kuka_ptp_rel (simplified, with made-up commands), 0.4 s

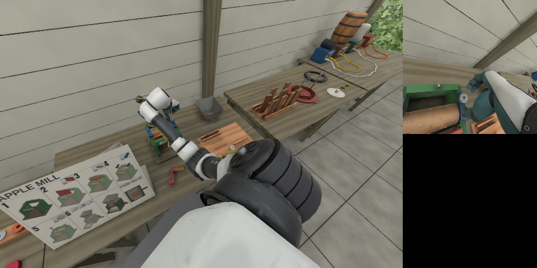R joints 28 11 89 -20 -93 48, 531 -383 953, 0 0 -100, 55 -83 0, 42, tips 15 18 124, 23 76 125, 6 75 125, -10 40 66, -21 39 60. Torso joints 399. Base. Head -50 51. Camera 46 -62 1495, 39 -48 -79, -77 -64 1

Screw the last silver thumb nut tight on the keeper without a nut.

PTP_REL {A1 -2.17, A2 2.83, A3 4.10, A4 5.64, A5 0.71, A6 -6.05}
GRIP(42.6)
